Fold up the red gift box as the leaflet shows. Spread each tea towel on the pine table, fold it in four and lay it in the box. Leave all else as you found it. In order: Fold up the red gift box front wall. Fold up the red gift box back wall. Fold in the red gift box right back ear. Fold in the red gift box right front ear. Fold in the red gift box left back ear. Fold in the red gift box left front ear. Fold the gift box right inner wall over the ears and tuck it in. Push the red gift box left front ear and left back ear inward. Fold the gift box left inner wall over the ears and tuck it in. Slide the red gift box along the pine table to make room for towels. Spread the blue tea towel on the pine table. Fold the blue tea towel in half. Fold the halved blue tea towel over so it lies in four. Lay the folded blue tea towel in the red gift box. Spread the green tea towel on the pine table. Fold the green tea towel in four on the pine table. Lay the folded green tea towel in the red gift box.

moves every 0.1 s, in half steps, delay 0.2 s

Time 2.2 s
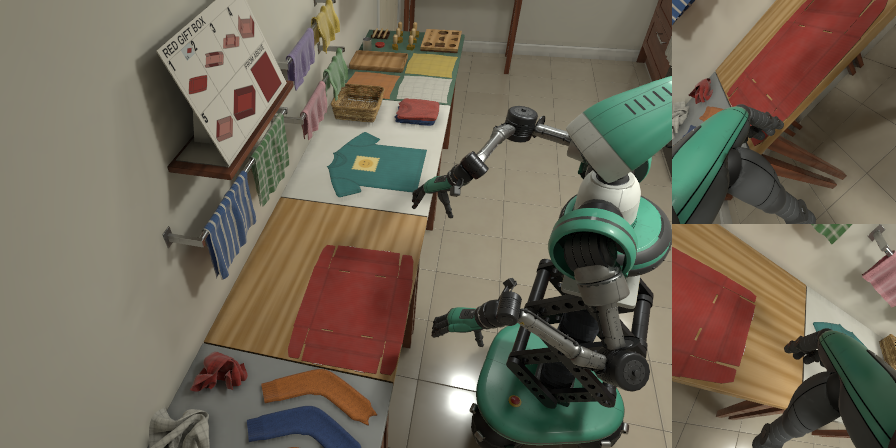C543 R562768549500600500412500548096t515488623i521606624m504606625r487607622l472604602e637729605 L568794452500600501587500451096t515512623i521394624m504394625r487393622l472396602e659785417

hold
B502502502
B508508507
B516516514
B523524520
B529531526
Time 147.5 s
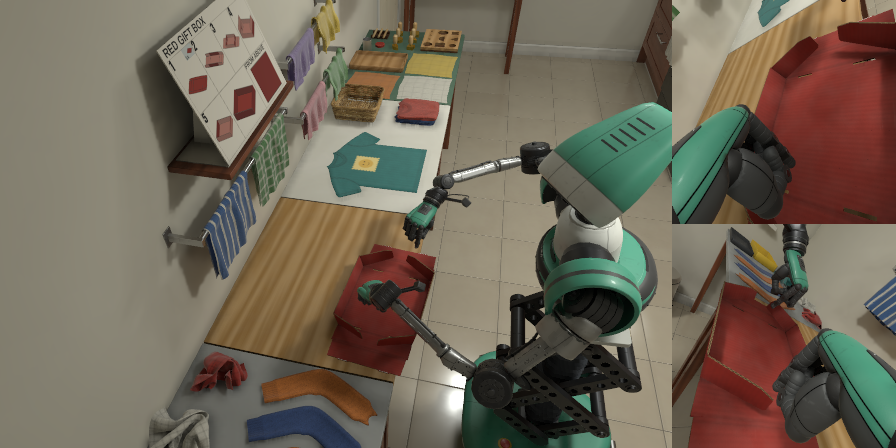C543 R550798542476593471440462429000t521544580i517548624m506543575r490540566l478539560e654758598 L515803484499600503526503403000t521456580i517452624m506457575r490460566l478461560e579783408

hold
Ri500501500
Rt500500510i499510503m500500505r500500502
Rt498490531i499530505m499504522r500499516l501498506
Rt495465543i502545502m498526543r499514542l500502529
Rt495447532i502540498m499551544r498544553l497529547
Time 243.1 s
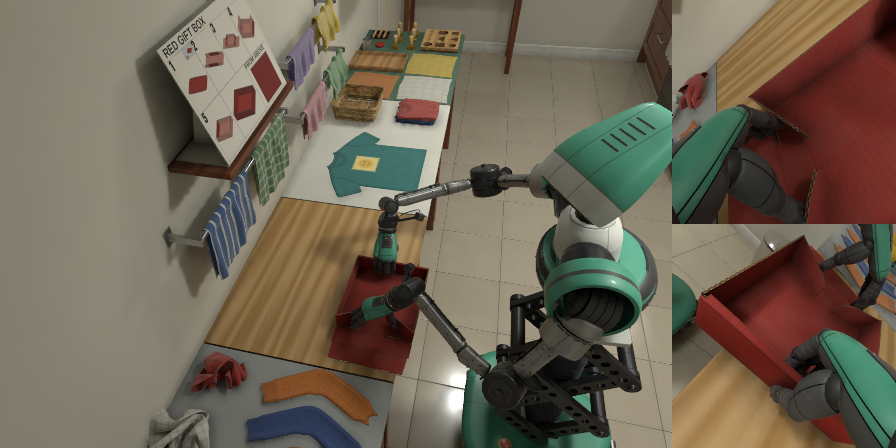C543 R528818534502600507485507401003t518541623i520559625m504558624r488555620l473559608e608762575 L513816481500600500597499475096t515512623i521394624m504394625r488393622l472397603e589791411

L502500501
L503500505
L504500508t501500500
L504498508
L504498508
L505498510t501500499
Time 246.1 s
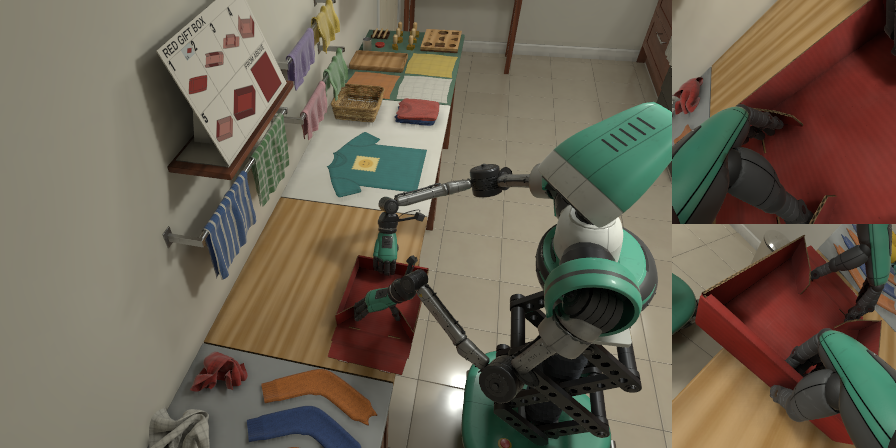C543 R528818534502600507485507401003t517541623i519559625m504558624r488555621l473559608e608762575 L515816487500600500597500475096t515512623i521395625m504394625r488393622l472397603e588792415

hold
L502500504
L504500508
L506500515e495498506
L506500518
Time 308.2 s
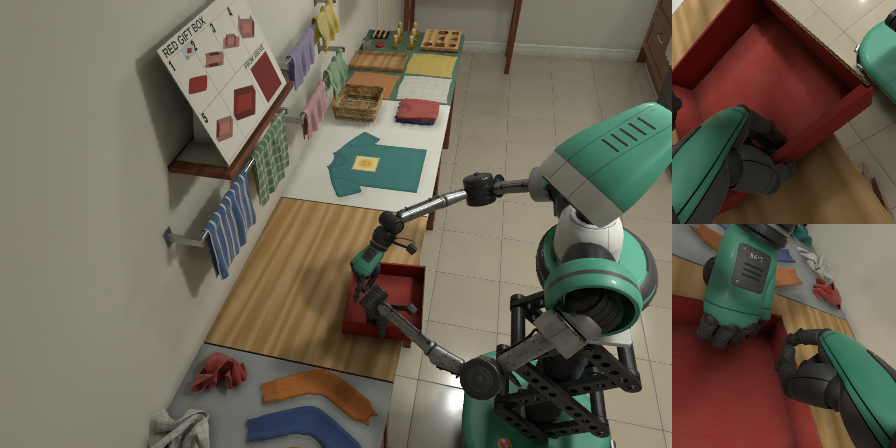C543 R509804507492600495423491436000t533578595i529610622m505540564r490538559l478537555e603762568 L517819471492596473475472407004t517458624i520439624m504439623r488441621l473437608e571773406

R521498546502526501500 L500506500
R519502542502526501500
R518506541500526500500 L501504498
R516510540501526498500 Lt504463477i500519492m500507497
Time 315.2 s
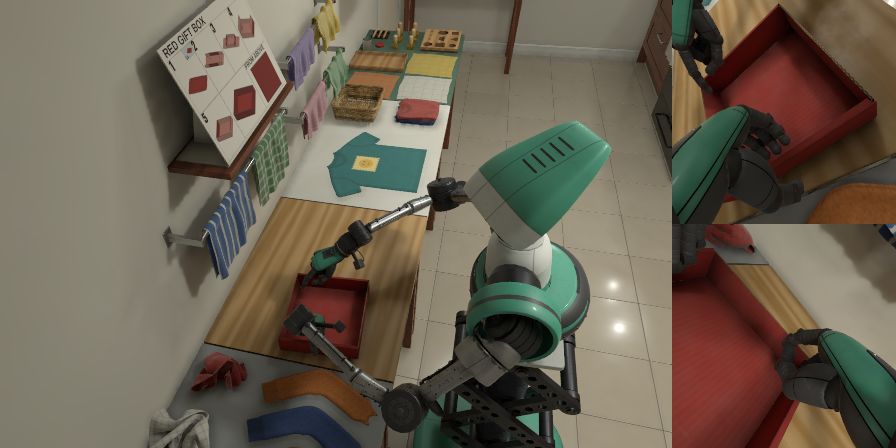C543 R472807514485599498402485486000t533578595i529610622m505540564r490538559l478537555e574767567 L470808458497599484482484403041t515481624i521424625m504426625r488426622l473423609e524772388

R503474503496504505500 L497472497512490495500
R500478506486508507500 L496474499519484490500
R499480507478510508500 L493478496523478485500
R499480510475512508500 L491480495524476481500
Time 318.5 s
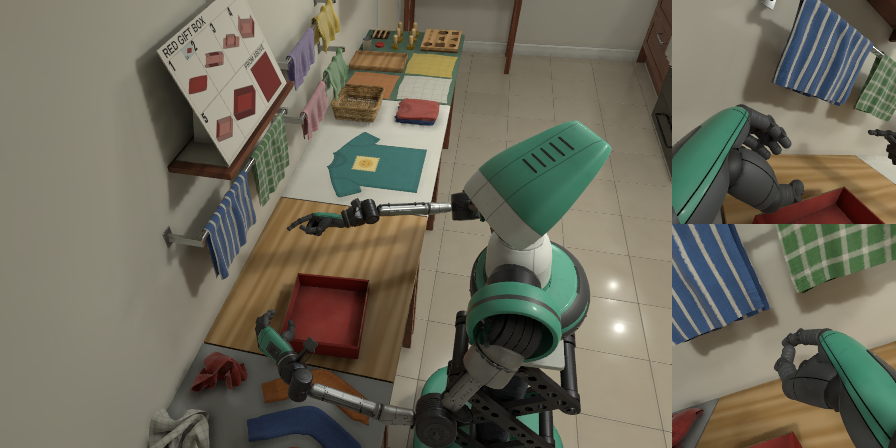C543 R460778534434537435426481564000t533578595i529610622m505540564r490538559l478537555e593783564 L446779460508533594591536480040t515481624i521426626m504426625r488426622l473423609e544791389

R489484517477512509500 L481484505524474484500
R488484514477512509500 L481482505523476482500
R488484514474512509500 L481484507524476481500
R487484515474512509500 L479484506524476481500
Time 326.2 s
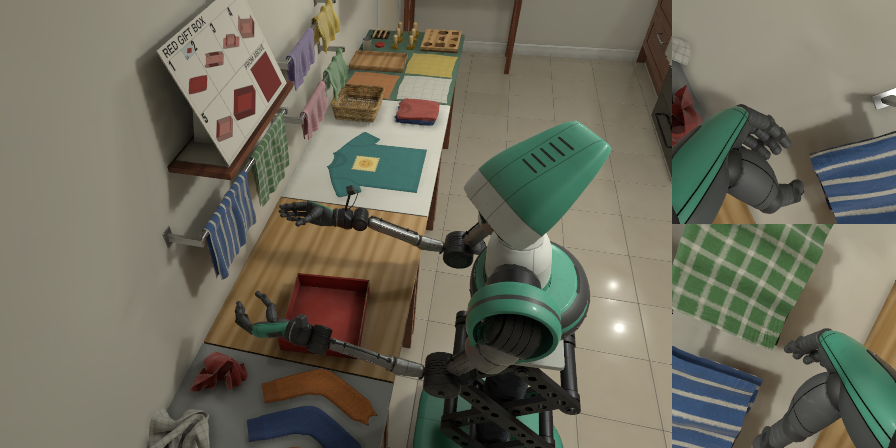C543 R450765547414482453450518584096t515490623i521604625m504605625r488605622l472603603e582796532 L428765465450482585586482547040t515481624i521426626m504426625r488426622l473423609e552797422

R486496491t500513500i500489500m500488500r500488500 L488496508e485494496
R485494490t500514500i500489500m500488500r500488500l500494503 L487494512e484492497
R482494490t500514500i500489500m500488500r500488500l500490503 L487494512e483492499
R482494490t500507500i500489500m500488500r500488500l500486502 L486494514e484492500
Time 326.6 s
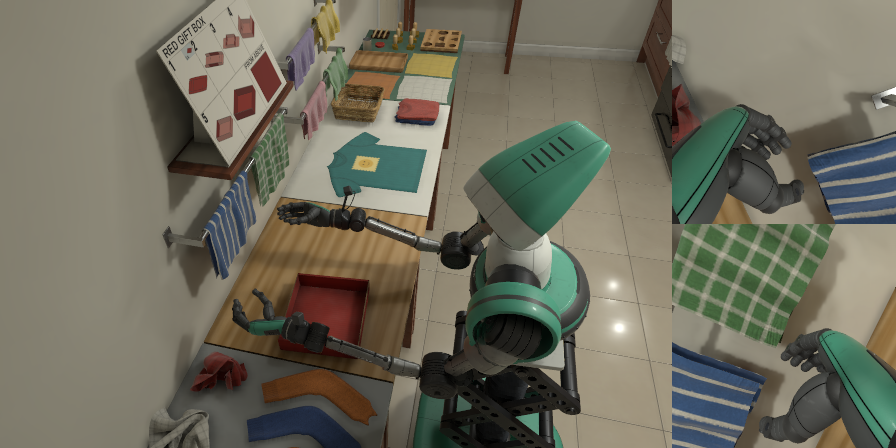C543 R447764545414482453450518584065t515510624i521589626m504590625r488590622l472595607e579796530 L425764467450482585586482547040t515481624i521426626m504426625r488426622l473423609e549796421

R481496492t500504500i500489500m500489500r500489500l500486501 L485496511e484492500
R481494492t500502500i500495500m500495500r500495500l500491500 L485494511e484490500
R481494492i500496500m500496500r500496500 L487494512e484490500
R482492493t500502500i500497500 L486494514e483490501
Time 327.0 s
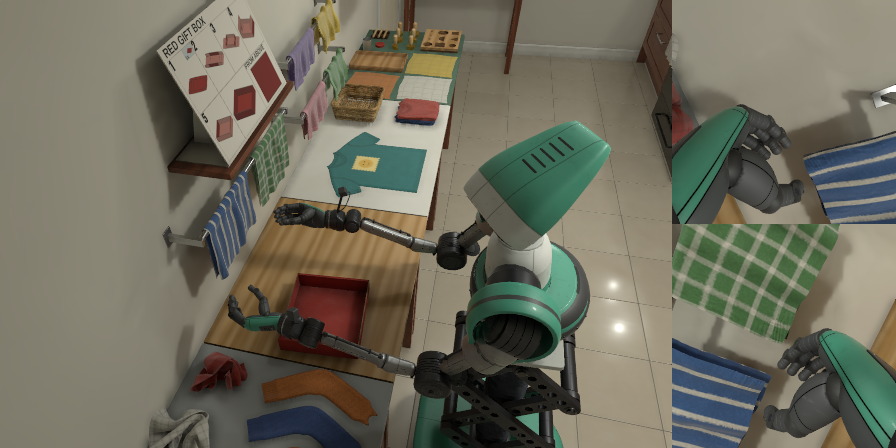C543 R443763543414482452450518584043t515518624i521576626m504576625r488576622l472578609e576794529 L422763470450482585586482547040t515481624i521426626m504426625r488426622l473423609e546794421

R483494496t501513498i500491499m500495499 L484494513e483490501
R481494497t500502500i500498500m500499500 L484494513e485490506
R480494496t500498500i500502500 L486494514e485488508
R483496496 L487496512e486488507
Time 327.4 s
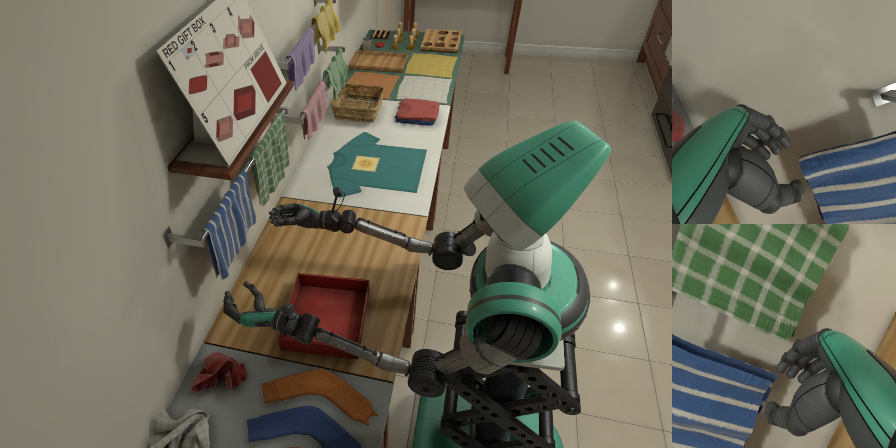C543 R439762542414482452450518584030t515526623i521570625m504573625r488575622l472577609e572792528 L418762472450482585586482547040t515481624i521426626m504426625r488426622l473423609e542792422

R481494497 L487494512e485488503
R480494499 L487494512e485488503
R480494499 L486494514e483488504
R482494500 L486494514e485486506
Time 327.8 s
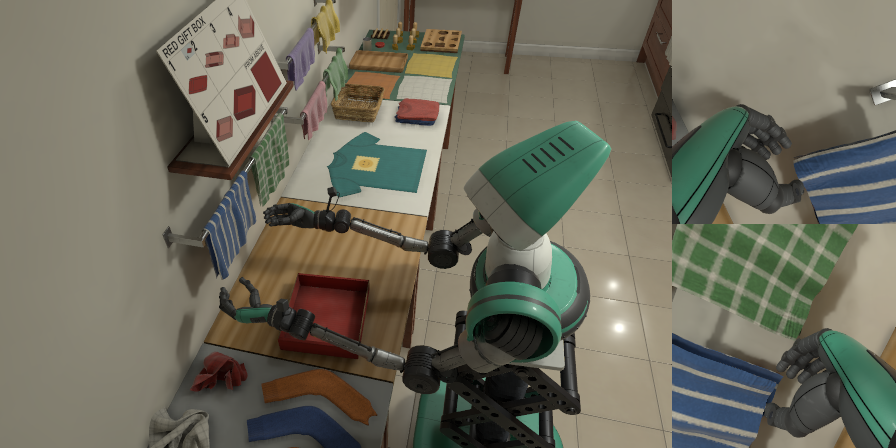C543 R435761541414482452449518584039t515520624i521574626m504574625r488575622l472577609e568789527 L416761475450482585586482547040t515481624i521426626m504426625r488426622l473423609e539789423

R482494500 L485494511e486488507
R482494500 L488494511e486488507
R484498500 L489496509e489490504
R489496501 L491496508e490490499
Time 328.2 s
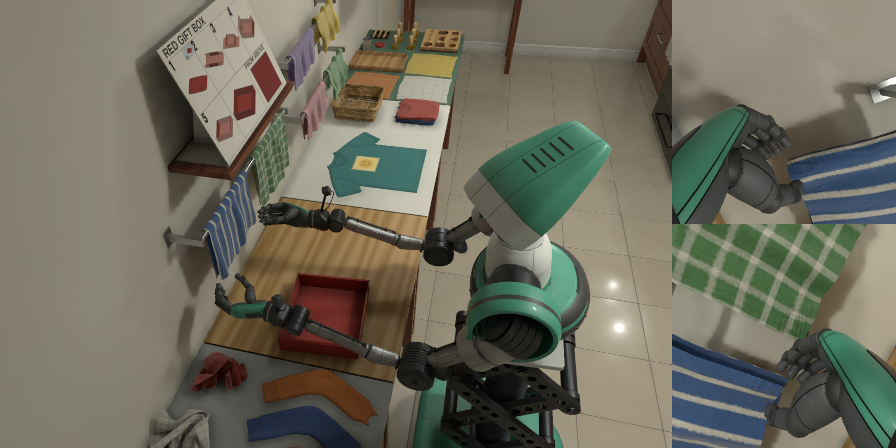C543 R431760541414482452449518584039t515520624i521574626m504574625r488575622l472577609e564787527 L412760478450482585586482547040t515481624i521426626m504426625r488426622l473423609e536786424

R492498501 L493498505e491492498
L497496503e496496499
hold
hold
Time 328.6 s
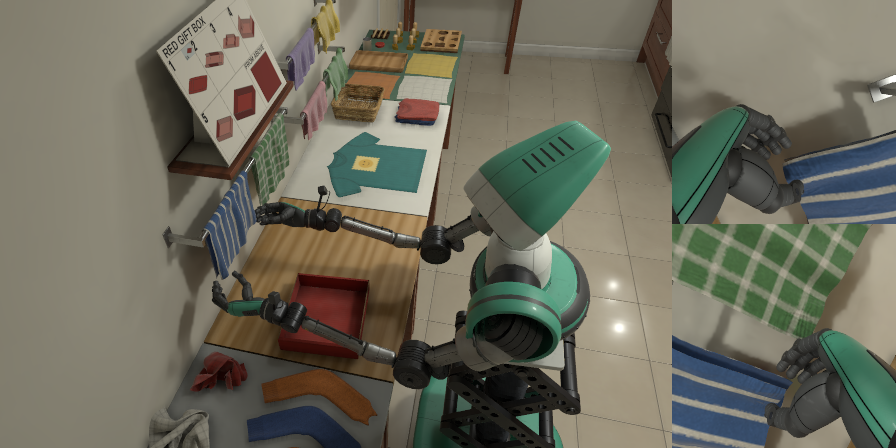C543 R428759541414482452449518584039t515520624i521574626m504574625r488575622l472577609e563785528 L411759479450482585586482547040t515481624i521426626m504426625r488426622l473423609e534785424

R500498500
hold
R500498497 L499498502
R500498494 L498496506
R498496490 L497494510
R496494489e497498497 L498494512e495494506
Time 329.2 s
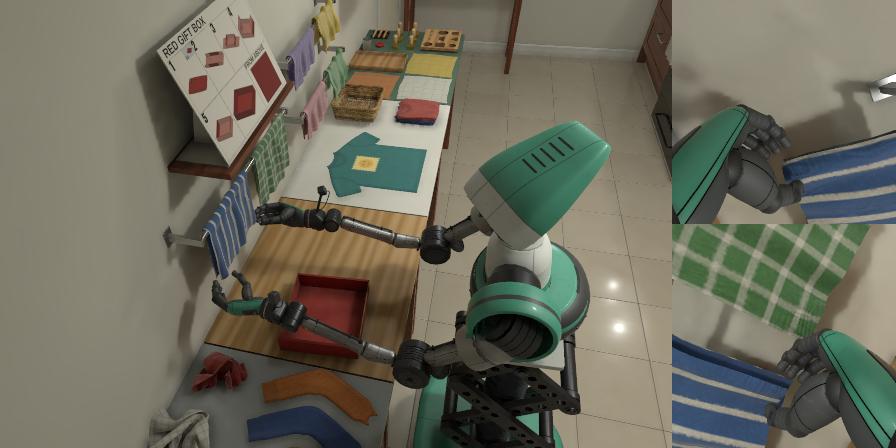C543 R428759540414482452449518584039t515520624i521574626m504574625r488575622l472577609e563785527 L411759480450482585586482547040t515481624i521426626m504426625r488426622l473423609e533784424

R496496489e497498500 L500494513e496496505
R498498487e498498499 L502498513e499498504
R496498486e497498495 L504498514e500498506
R496496486e497498495 L504498514e500498506
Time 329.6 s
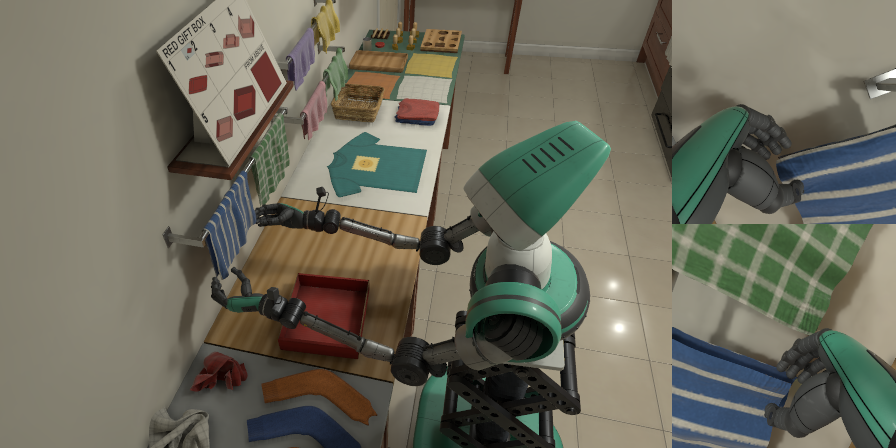C543 R428759538414482452449519584039t515520624i521574626m504574625r488575622l472577609e562785526 L410758482450482585586482547040t515481624i521426626m504426625r488426622l473423609e533783425

R496498486e497498495 L506498515e500498506
R496498486e497498495 L506500515e502500507
R496498486e497498495 L506500515e502500507
R496500486e498500496 L504500514e500498506
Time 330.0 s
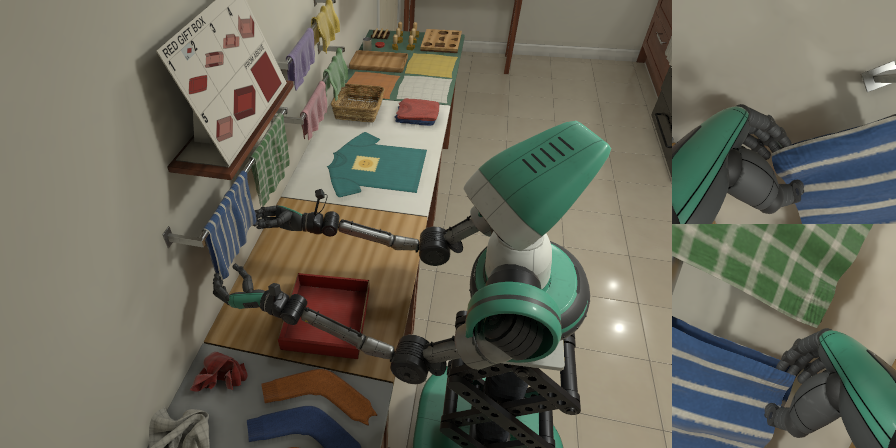C543 R427758535414482452449518584039t515520624i521574626m504574625r488575622l472577609e561784525 L411758485450482585586482547040t515481624i521426626m504426625r488426622l473423609e533783427

R498500490e498498499 L504498511e499498504
R498500493 L502498507e500498503
L502498504
hold
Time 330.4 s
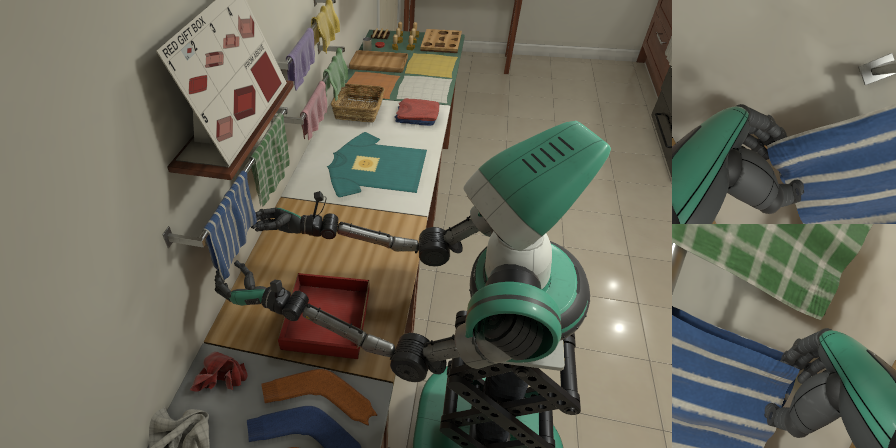C543 R426759533414482452449518584039t515520624i521574626m504574625r488575622l472577609e561784524 L412758488450482585586482547040t515481624i521426626m504426625r488426622l473423609e533783428

hold
hold
hold
hold
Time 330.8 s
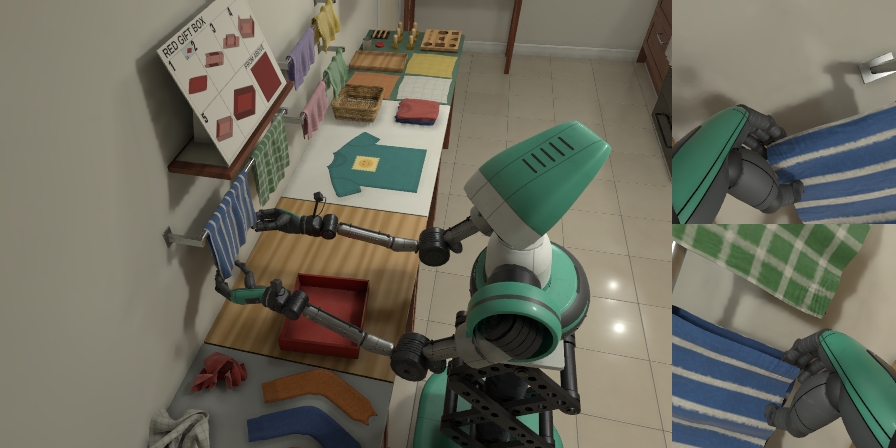C543 R426759533414482452449518584039t515520624i521574626m504574625r488575622l472577609e561784524 L412758488450482585586482547040t515481624i521426626m504426625r488426622l473423609e533783428

hold
hold
hold
hold
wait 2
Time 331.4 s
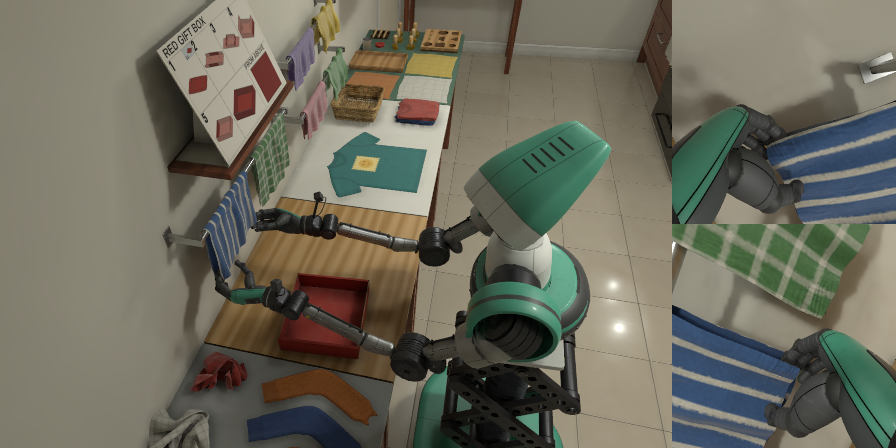C543 R426759533414482452449518584039t515520624i521574626m504574625r488575622l472577609e561784524 L412758488450482585586482547040t515481624i521426626m504426625r488426622l473423609e533783428

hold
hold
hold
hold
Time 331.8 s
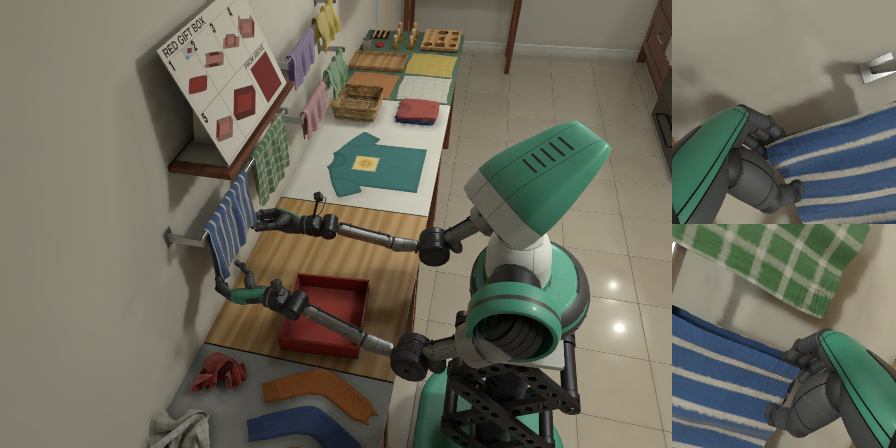C543 R426759533414482452449518584039t515520624i521574626m504574625r488575622l472577609e561784524 L412758488450482585586482547040t515481624i521426626m504426625r488426622l473423609e533783428

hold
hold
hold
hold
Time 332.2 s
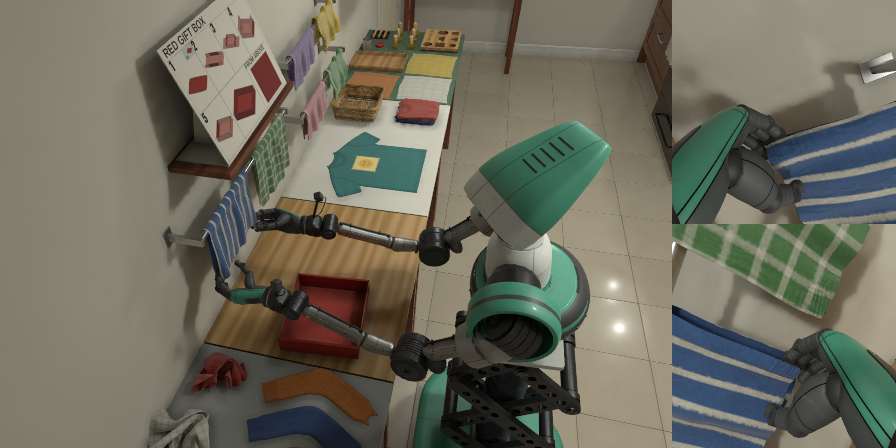C543 R426759533414482452449518584039t515520624i521574626m504574625r488575622l472577609e561784524 L412758488450482585586482547040t515481624i521426626m504426625r488426622l473423609e533783428

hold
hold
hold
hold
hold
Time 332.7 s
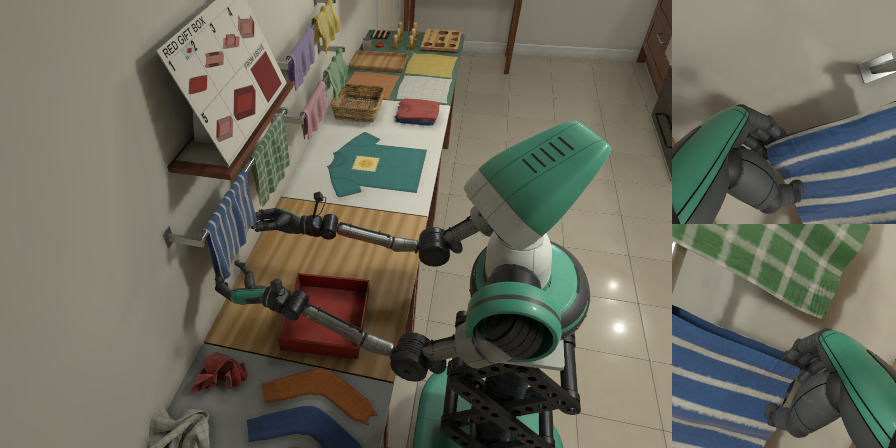C543 R426759533414482452449518584039t515520624i521574626m504574625r488575622l472577609e561784524 L412758488450482585586482547040t515481624i521426626m504426625r488426622l473423609e533783428

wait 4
Rt500503501i500496500m500496500r500496500l500497500 L498500496
Rt500504501i500494500m500495500r500495500l500496500 L498500490e494500485
Rt500504500m500495500r500495500l500496500 L497498485e492502478
R501498498t500506500i500494500m500495500r500495500l500496500 L497498482e492502475
Rt500506500i500494500m500495500r500495500l500495500 L497500482e492500478
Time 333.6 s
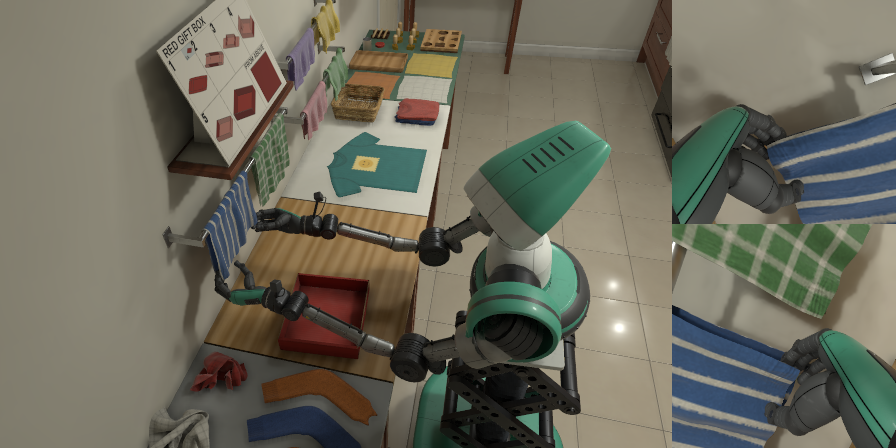C543 R426759533414482452449518584033t515522625i521570626m504570625r488571622l472574609e561784524 L411758487450482585586482547040t515481624i521426626m504426625r488426622l473423609e532783425

Ri500494500m500495500r500495500l500495500 L495500481e495500481
Rt500505500i500494500m500495500r500495500l500495500 L495498481e496500483
Rt500505500i500494500m500495500r500495500l500494500 L497500482e496500483
Rt500505500i500494500m500495500r500495500l500494500 L499498483e497502482
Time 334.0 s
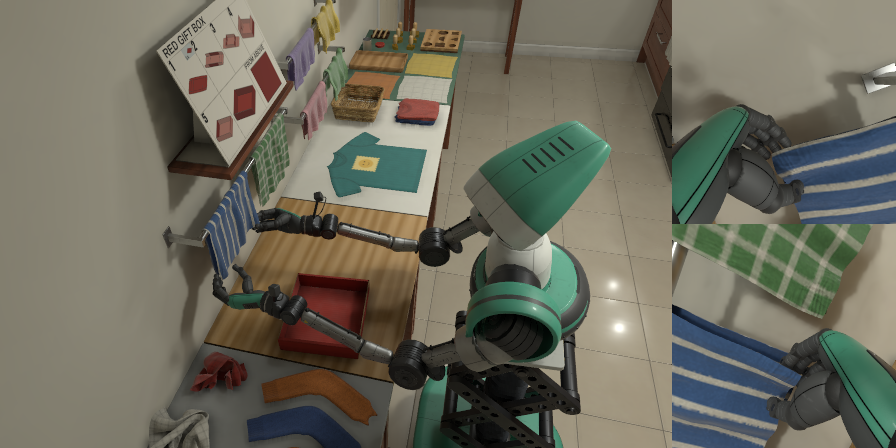C543 R426758533414482452449518584020t515528625i521563626m504564625r488565622l472568609e561784524 L411758483450482585586482547040t515481624i521426626m504426625r488426622l473423609e531783421

Rt500505500i500494500m500495500r500495500l501494500 L500498482e500504482
Rt500505500i500494500m500495500r500495500l501494500 L503498484e502504486
Rt500506500i500494500m500495500r500494500l500494500 L502498488e501502490
Rt500506500i500493499m500495500r500494500l500494500 L501498496e500502494
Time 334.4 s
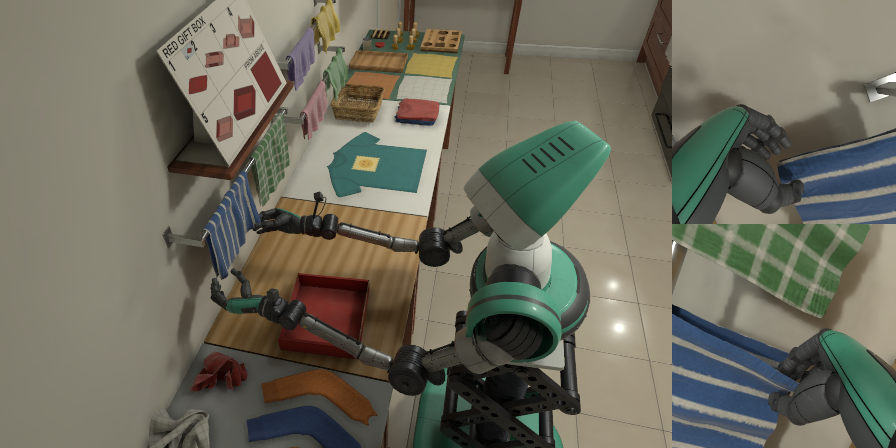C543 R426759533414482452449518584008t515534625i521556626m504558625r488559622l472561610e561784524 L410758479450482585586482547040t515481624i521426626m504426625r488426622l473423609e531784418

Rt500506500i500493499m500495500r500494500l500494500 Le500500497
Rt500507499m500495499r500494500l500494500
Rt500508499m500494499r500495500l500494500
Rt500505499m500499500
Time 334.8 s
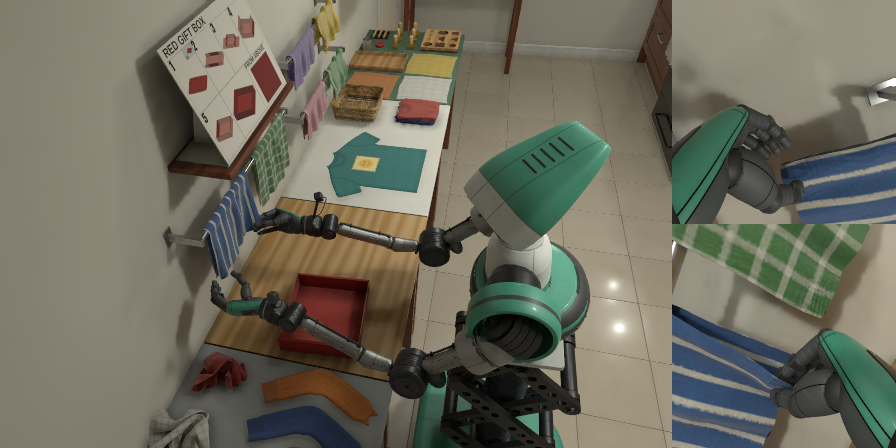C543 R426758533414482452449518584000t515538626i522551626m504552626r488552622l472554610e561784524 L410758478450482585586482547040t515481624i521426626m504426625r488426622l473423609e531784417

Rt502521492i498488495m500496498
Rt505537481i497479490m500491495
Rt507546472i496473486m501488493
hold
